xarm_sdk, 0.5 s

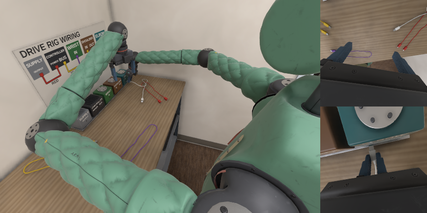R 1046 -302 870, 31 14 -94, 42 -91 0, 15. L 769 -84 1103, 0 0 -100, 0 -100 0, 110. Base. Camera 137 334 1485, 52 -57 -64, -74 -67 0
right.set_servo_cartesian([1046.5, -302.0, 869.6, -179.9, -19.8, 24.9])
right.set_gripper_position(116)
left.set_servo_cartesian([769.2, -83.9, 1103.5, -179.9, 0.1, 0.0])
left.set_gripper_position(850)
base.move(0.0, 0.0, 0.0)

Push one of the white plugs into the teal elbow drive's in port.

right.set_servo_cartesian([1057.8, -296.6, 870.0, -179.9, -19.9, 24.9])
right.set_gripper_position(0)
left.set_servo_cartesian([769.1, -83.7, 1103.5, -179.9, 0.0, 0.0])
base.move(0.1, 0.0, 0.0)
